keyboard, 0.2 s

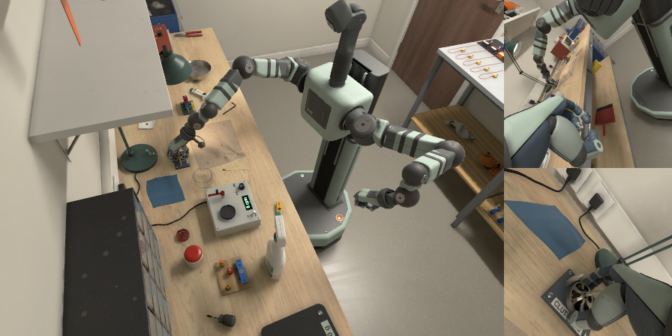R -291 1094 915, 0 100 0, -95 0 -31, 47, tips 13 9 104, 20 69 105, 5 68 106, -8 36 47. L 415 1000 621, 0 100 1, 78 0 -62, 6, tips 14 -26 90, 15 -53 92, 5 -36 63, -9 -34 56. Base. Camera 1115, 2 79 62, 100 -2 0

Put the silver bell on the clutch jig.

R> z12 thumb 0 -3 0 index 0 3 0 middle 0 3 0 ring 0 -1 4 L> x1
